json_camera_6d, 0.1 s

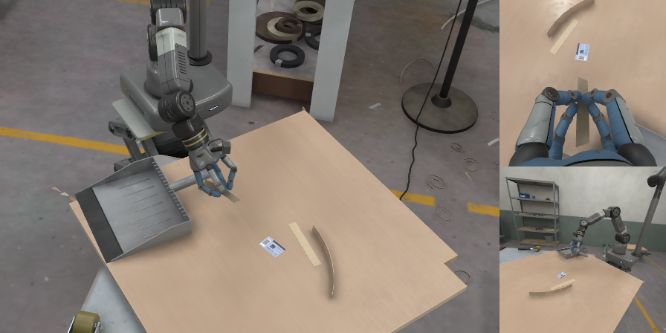R -60 54 1619, 46 83 31, -88 46 10, 17, tips 0 -12 119, 7 0 117, 0 18 122, -18 0 121. Camera 1300, 5 -71 -70
{"arm": {"position": [-0.060, 0.054, 1.619], "rotation": [0.055, 0.322, -0.945, -0.884, 0.455, 0.104], "gripper": 0.017, "thumb": [0.000, -0.012, 0.119], "index": [0.007, 0.000, 0.117], "middle": [0.000, 0.018, 0.122], "ring": [-0.018, 0.000, 0.121]}}

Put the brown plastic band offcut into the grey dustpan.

{"arm": {"position": [-0.113, 0.059, 1.610], "rotation": [0.027, 0.327, -0.945, -0.896, 0.428, 0.122], "gripper": 0.002, "thumb": [0.000, -0.012, 0.118], "index": [0.007, 0.000, 0.116], "middle": [0.000, 0.006, 0.116], "ring": [-0.005, 0.000, 0.115]}}
